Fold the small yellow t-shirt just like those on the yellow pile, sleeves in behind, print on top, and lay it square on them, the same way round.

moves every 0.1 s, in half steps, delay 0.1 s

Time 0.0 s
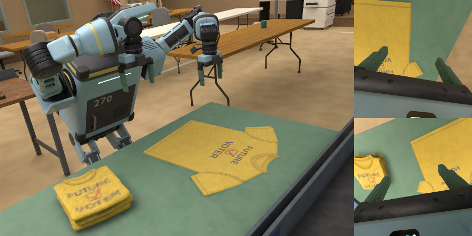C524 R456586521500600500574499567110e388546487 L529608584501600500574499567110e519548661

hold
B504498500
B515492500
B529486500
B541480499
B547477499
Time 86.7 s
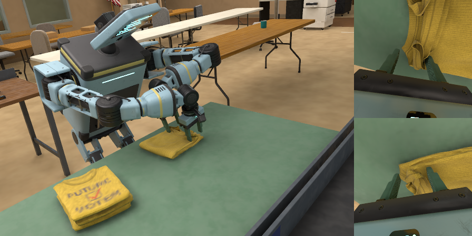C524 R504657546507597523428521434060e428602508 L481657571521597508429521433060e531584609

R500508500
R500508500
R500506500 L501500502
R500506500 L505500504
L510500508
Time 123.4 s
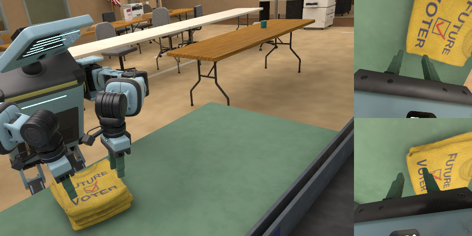C524 R413625421507599511444495583050e334570429 L443625442489599498444495583049e453582518

R482474513498496501540 L508482540501500497540
R481472514498494501539 L511482547501500497539
R477472519497494502500 L511480555501500497500
R475468520497494502500 L511478559e536484550
R473466521497494502500 L513478563502502496500
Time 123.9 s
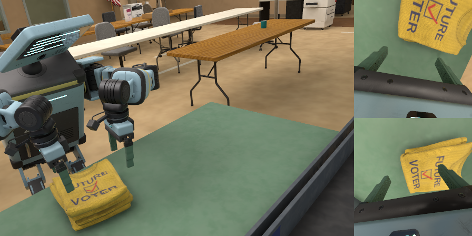C524 R407618425506599508440497580110e329564428 L446620454492600498444497583110e462580528

R472464523497494502500 L513478565
R472464523495494503500 L514476567501500497500
R473464524495494503500 L514476567501500497500
R473464524498494504500 L514476567502500496500
R472466523498492504500 L513476565502500496500
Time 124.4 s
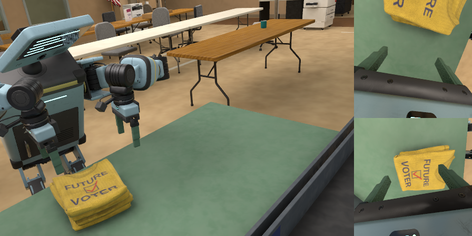C524 R400607432503600504436499577110e322557428 L449613473495600499444498583110e472577544

R473466521497492502500 L513476563502500496500e517484553
R475466520497494502500 L512478561502500496500e513470558
R477470519497494502500 L512480556e511476555
R478474518497496502500 L511482552502500499500e509488549
R481476514498496501500 L510484546501500497500
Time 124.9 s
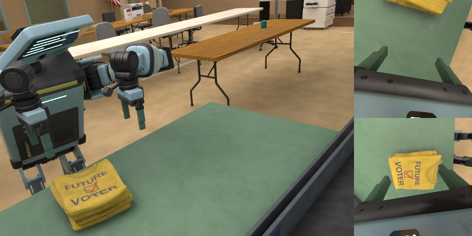C524 R393599437501600501431500573110e317552430 L453608488498600499444500583110e476572559

R484478512498496501500 L507486538
R491488508 L504492521502500499500
R497496502
L500500500
hold
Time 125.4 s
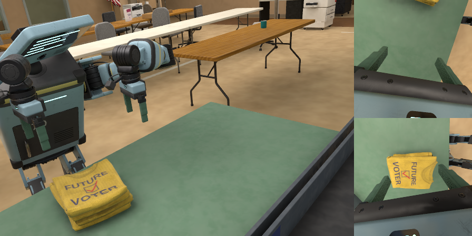C524 R390595440501600500430501571110e314549430 L454605496500600500444500583110e478571566

hold
hold
hold
hold
hold
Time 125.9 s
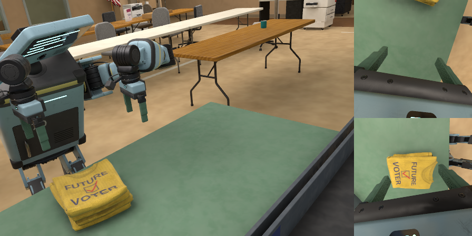C524 R390595440500600500430500571110e314549430 L454605496500600500444500583110e478571566

hold
hold
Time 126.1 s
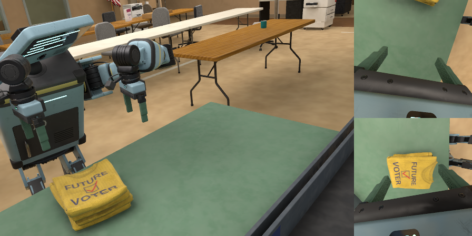C524 R390595440501600500430500571110e314549430 L454605496500600500444500583110e478571566

hold
hold
hold
hold
hold
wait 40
done
